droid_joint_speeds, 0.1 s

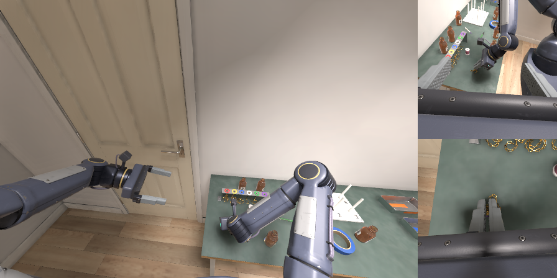R joints 23 61 32 135 39 -61 122, 406 -131 850, 54 2 -84, 3 -100 -1, 4. L joints -1 9 -16 110 48 81 64, 379 129 1187, 0 -92 -40, -100 -3 7, 110. Torso joints 577. Base. Camera 61 -6 1608, 82 -5 -57, -6 -100 0

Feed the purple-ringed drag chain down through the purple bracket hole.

[0.03, -0.75, 0.47, 0.08, 1.00, 0.40, -0.54, 1.00, 0.00, 0.00, 0.00, 0.00, 0.00, 0.00, 0.00, 0.00, 0.000, 0.000, 0.000, 0.00]
